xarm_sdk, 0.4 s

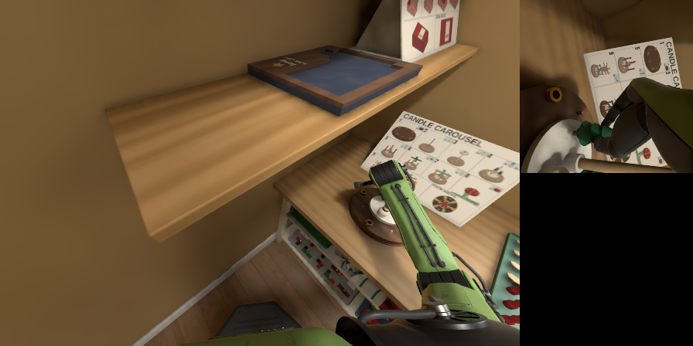R 478 -537 113, -24 -51 -83, 88 -48 5, 8, tips 16 30 124, 16 61 126, 7 44 68, -10 41 60. Base. Camera 129 -8 642, 68 -6 -73, -9 -100 0
arm.set_servo_cartesian([477.8, -536.9, 113.3, 176.8, 34.3, 59.8])
arm.set_gripper_position(67)
arm.move_thumb(15.8, 29.8, 124.4)
arm.move_index(15.9, 60.8, 125.8)
arm.move_middle(6.6, 43.8, 67.8)
arm.move_ring(-10.1, 41.4, 60.3)
base.move(0.0, 0.0, 0.0)

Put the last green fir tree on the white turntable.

arm.set_servo_cartesian([477.0, -539.1, 106.8, 176.3, 34.0, 59.8])
arm.set_gripper_position(0)
arm.move_thumb(15.7, 33.6, 123.0)
arm.move_index(15.6, 57.5, 124.9)
arm.move_middle(6.6, 43.7, 67.6)
arm.move_ring(-10.0, 41.4, 60.2)
